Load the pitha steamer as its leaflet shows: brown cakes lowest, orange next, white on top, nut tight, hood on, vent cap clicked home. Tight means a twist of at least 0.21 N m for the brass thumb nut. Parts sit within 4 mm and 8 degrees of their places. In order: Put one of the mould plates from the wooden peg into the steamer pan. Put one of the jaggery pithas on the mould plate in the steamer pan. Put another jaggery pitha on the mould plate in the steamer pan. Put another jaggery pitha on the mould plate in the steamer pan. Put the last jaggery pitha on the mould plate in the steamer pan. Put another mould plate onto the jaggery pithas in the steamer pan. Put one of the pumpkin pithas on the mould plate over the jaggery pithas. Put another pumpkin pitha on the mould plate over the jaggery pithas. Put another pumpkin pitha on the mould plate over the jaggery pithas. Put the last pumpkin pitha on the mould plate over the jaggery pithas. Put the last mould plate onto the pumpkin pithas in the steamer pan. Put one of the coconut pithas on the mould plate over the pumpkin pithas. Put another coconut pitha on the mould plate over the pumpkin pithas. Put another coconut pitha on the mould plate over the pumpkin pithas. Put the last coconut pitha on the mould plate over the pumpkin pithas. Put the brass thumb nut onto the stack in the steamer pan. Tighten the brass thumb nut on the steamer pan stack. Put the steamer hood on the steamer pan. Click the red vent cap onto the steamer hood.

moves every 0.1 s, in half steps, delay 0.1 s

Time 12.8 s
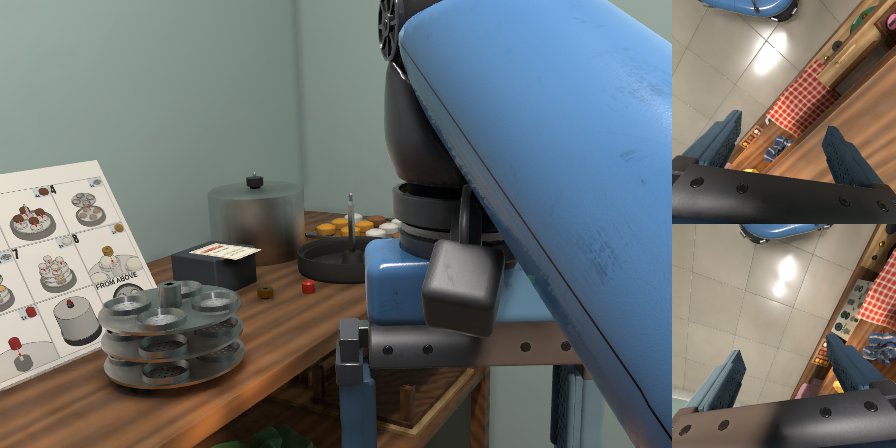C513 R516554326500600500400500503094e531521251 L415567315500600500400500503094e427526238

hold
R495498509503494500500 L498494501504506499500
R487494522508486501500 L494488502509518495500
R478490536515478503500 L491480502513528494500
R472488547520472502500 L490474503519538492500
R473488543518472500500 L488470505521542490500
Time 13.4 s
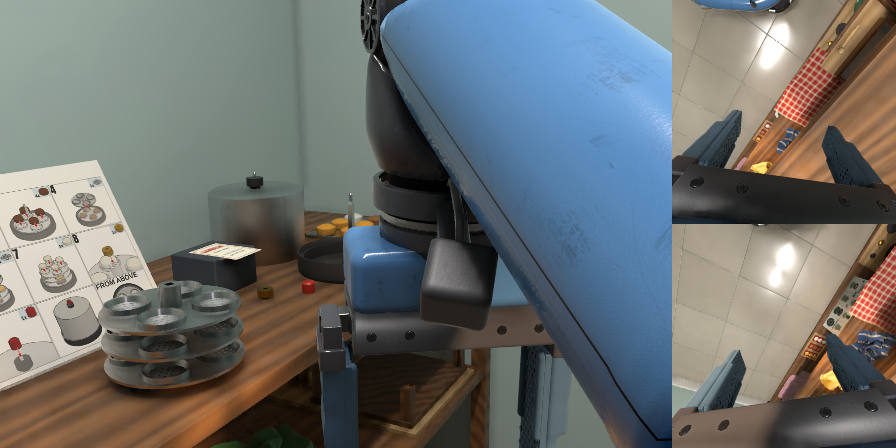C513 R512553332498600508401499490094e530520253 L414564316504600508402503519094e427527236

R480490532514478501500 L488470505521544490500
R490494519510488502500 L490468503521544490500
L490468503522542489500
R500498500 L490470503521542490500
L491470502521542490500
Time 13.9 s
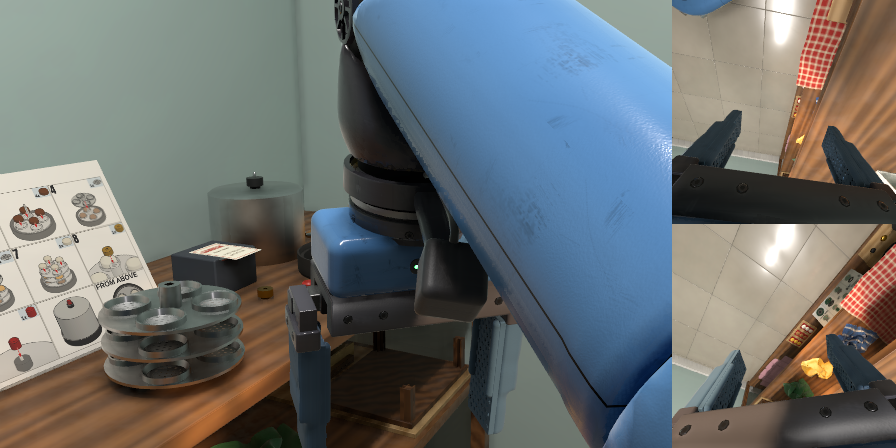C513 R509551338496598517403500476094e529519254 L411555317521595523418504558094e425527233

L493474504516534492500
L494482502510524494500
R500500500 L497490500507514496500
hold
L502500499500502500500
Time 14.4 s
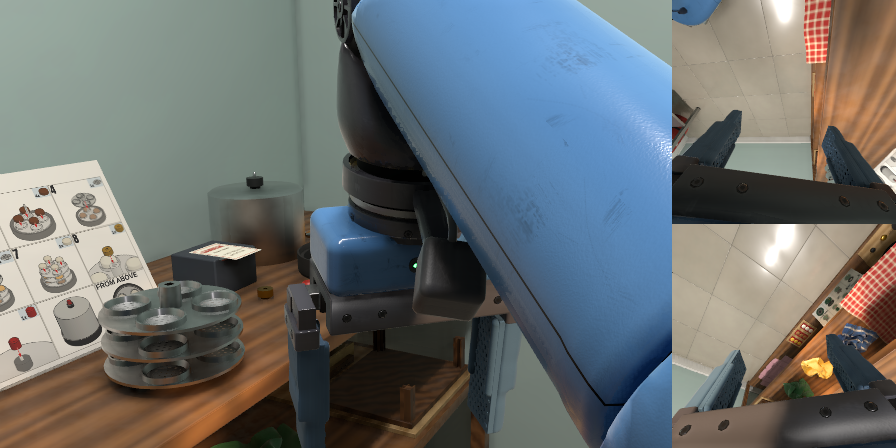C513 R509551338496598517403500477094e529519254 L409550317532591528435500576094e423527234

hold
hold
hold
B502498501
L500498500 B503495503
B505493505
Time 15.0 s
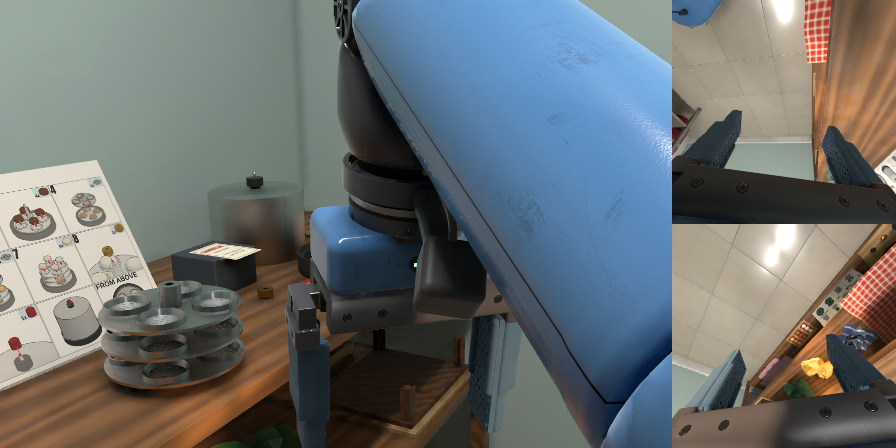C513 R509551338496598517403500476094e529519255 L410551317532591527435500576094e423527234

B507491506
B509488507
B510486508
B511484510
L500500500 B513482512
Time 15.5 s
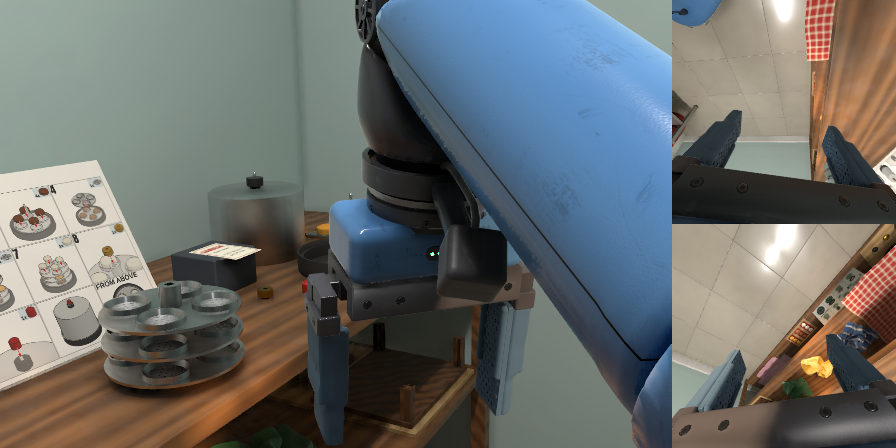C513 R511551343495598517403500474094e533519260 L413550320531591528433500574094e428527237

B514479513
B516478514
B518476515
B519474517
B520471518
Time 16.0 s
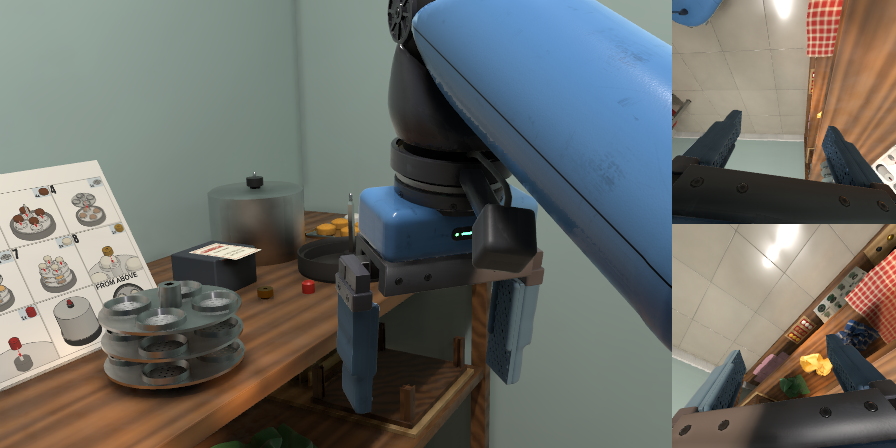C513 R516551353495598517405500469094e542519270 L419550324530591530429500571094e437527242

B522469519
B524468520
B525466522
B526464523
B527463523
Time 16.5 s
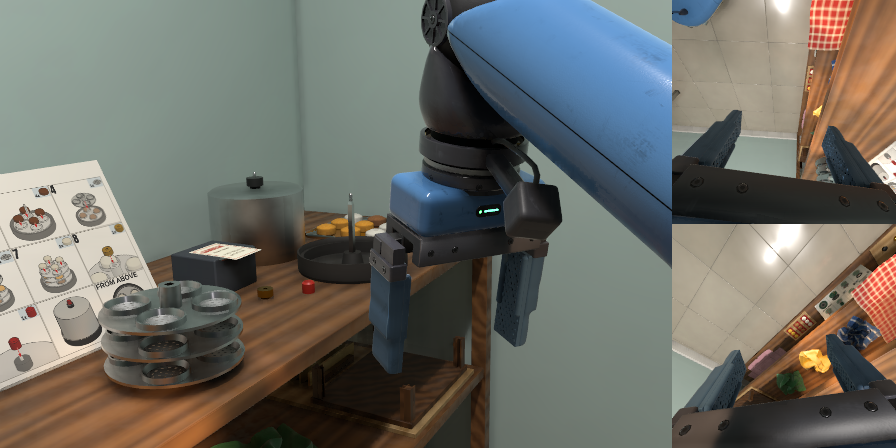C513 R521551368493598516408500461094e553519287 L427550331527591532424500565094e451527251

B529461524
B530459526
B531458527
B532457528
B534455529
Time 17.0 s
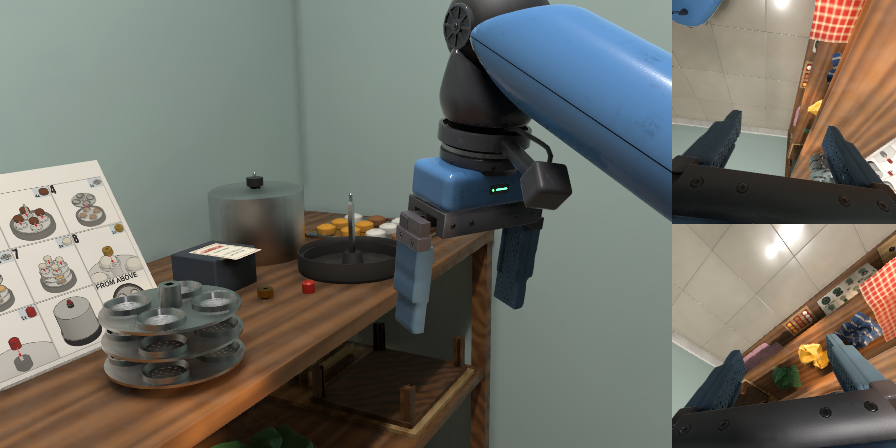C513 R527551387492598515412500452094e566519309 L436550342524591535418500557094e468527263

B534454529
B535453530
B536452531
R500500500 B537450531
B537449532
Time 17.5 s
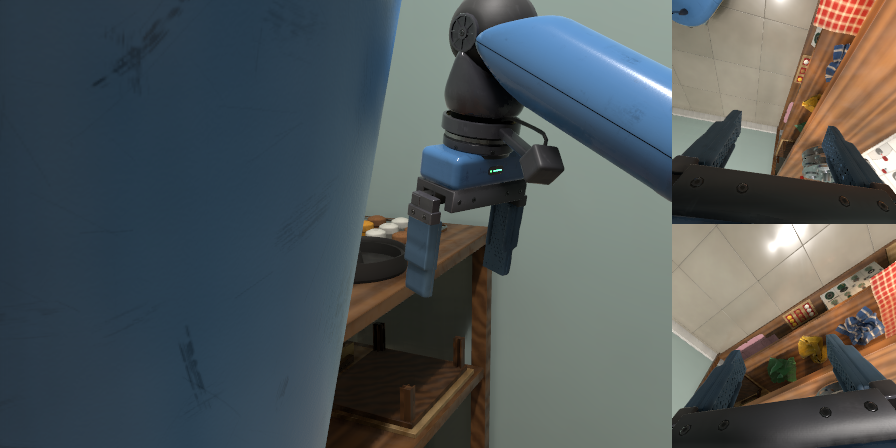C513 R530551410490598514418500443094e578519337 L445550355520591537412500547094e486527280

B538449533
B539448533
B540448533
B540447534
B540446534
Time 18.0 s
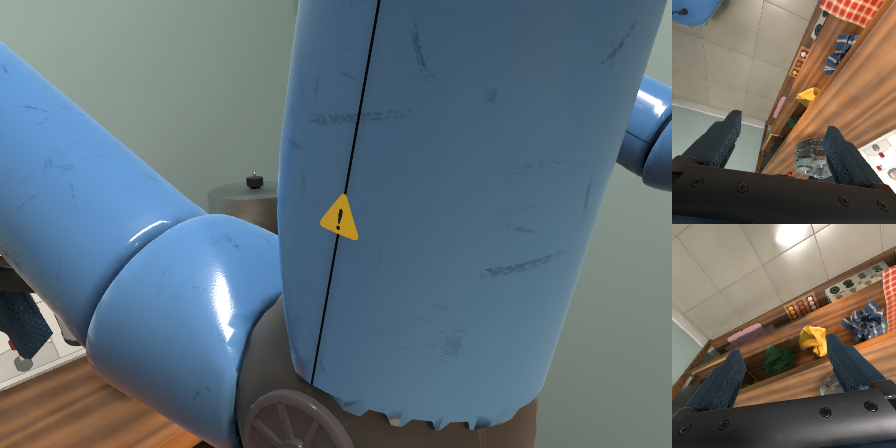C513 R531551436488598513426500433094e588519369 L454550370515591539407500536094e504527302

B540446534
B541446535
B541446535
B541445535
B541445535
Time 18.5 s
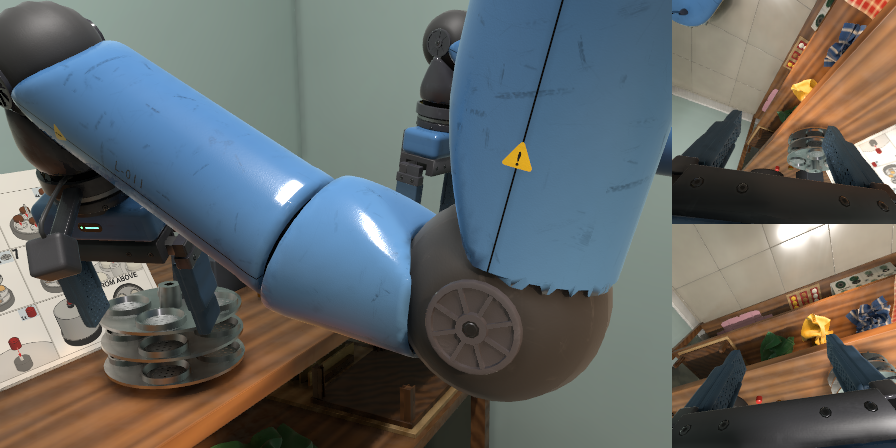C513 R529551463487598511436500423094e594519404 L461550387510591541403500523094e520527326

B541445535
B541445535
B541446534
B541446534
B540447534
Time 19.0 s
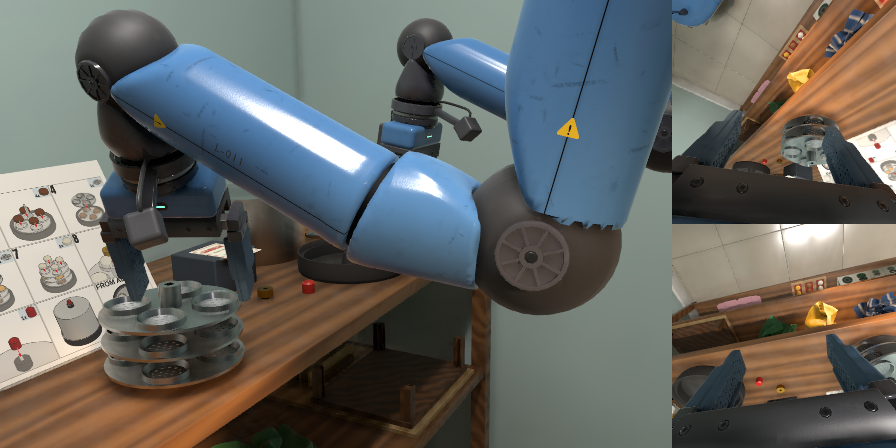C513 R523551490485598509447500415094e595519441 L466550406504591542400500510094e532527353

B540447534
B539447534
B538448533
B538449533
B538450532
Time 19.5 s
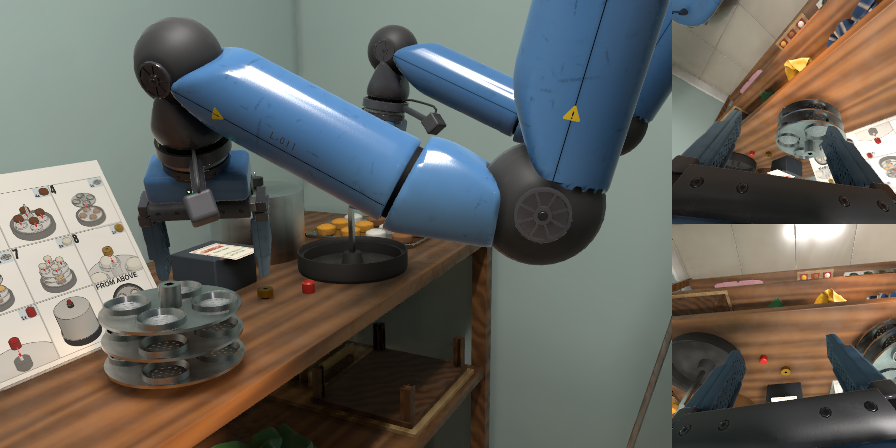C513 R513551515484598507458500409094e592519475 L468550424499591542400500497094e541527380

B537451531
B536452531
B535453530
B534454529
B533455528
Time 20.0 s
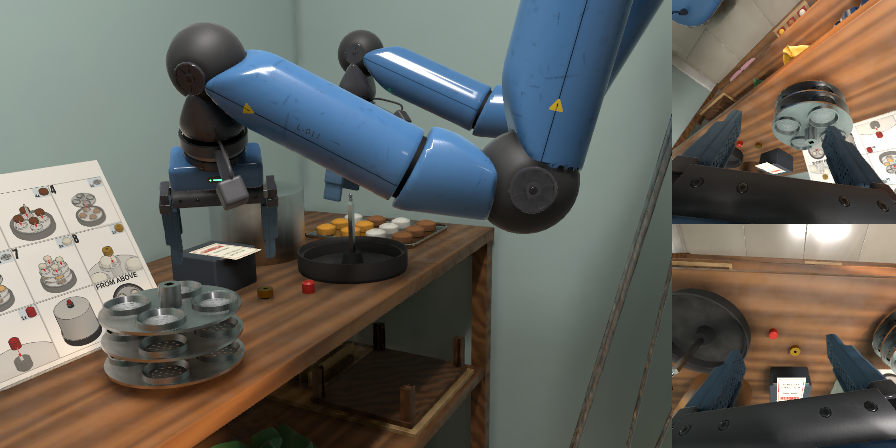C513 R502551536483598505469500405094e584519506 L468550440494591542401500485094e545527406

B532456528
B531458527
B530460526
B529461525
B528462524
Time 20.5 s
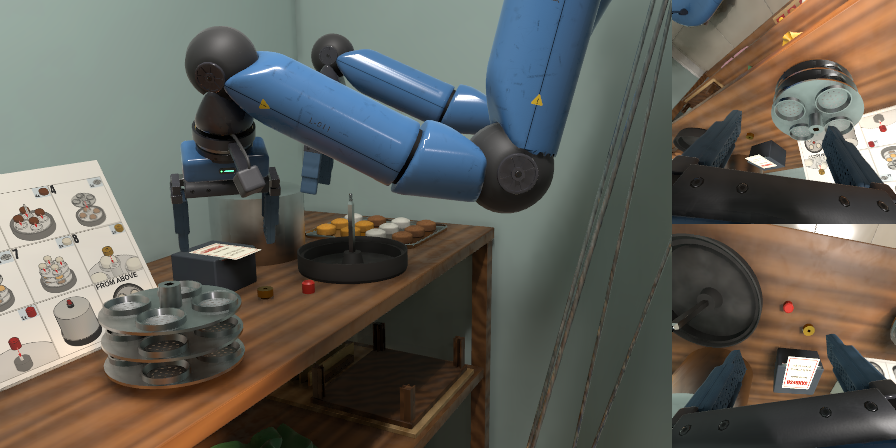C513 R490551553483598504479500402094e575519533 L466550455489591541403500474094e546527429

B526465522
B524466521
B523468520
B522469519
B521472518
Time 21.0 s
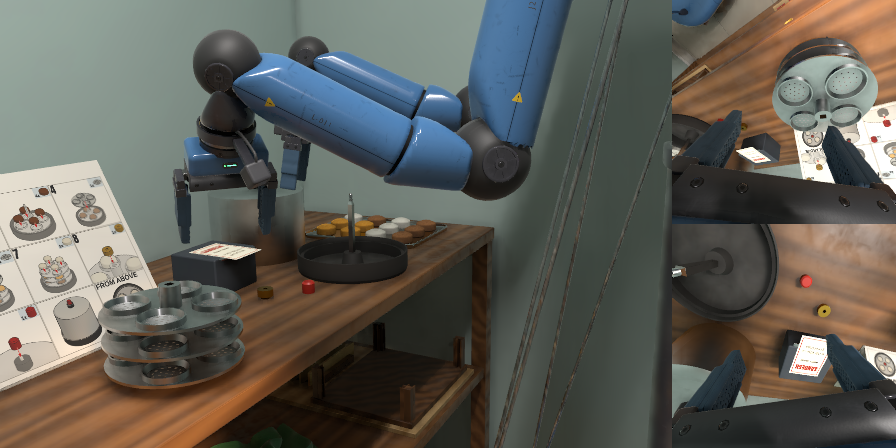C513 R478551567483598502488500401094e564519557 L463550467486591540406500466094e545527451

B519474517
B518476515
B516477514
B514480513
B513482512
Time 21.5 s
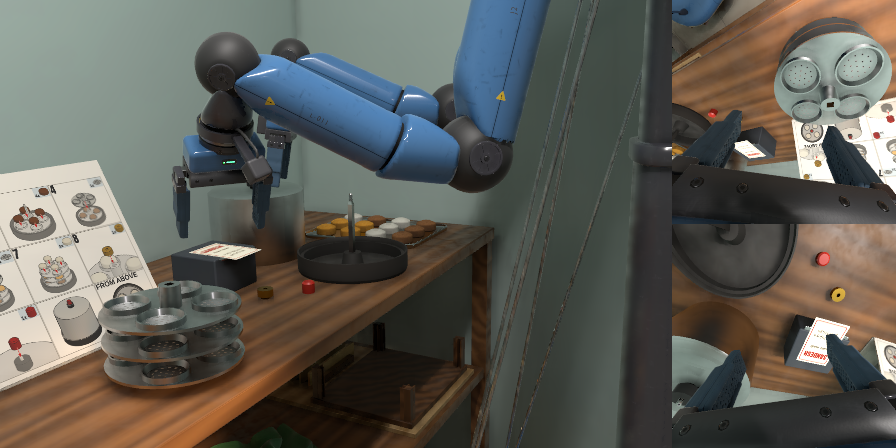C513 R471551575483598501493500400094e557519568 L461551474484591539408500461094e544527461

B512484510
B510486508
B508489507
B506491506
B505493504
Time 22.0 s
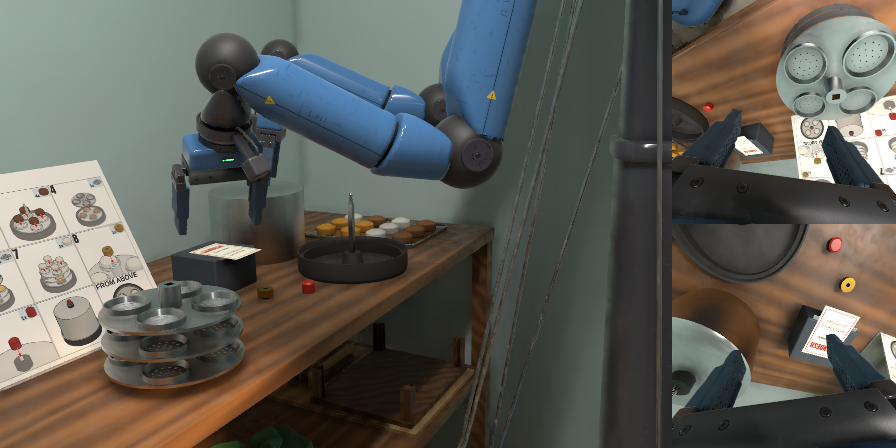C513 R465551580483598500497500400094e552519576 L459550479482591538409500458094e543527469

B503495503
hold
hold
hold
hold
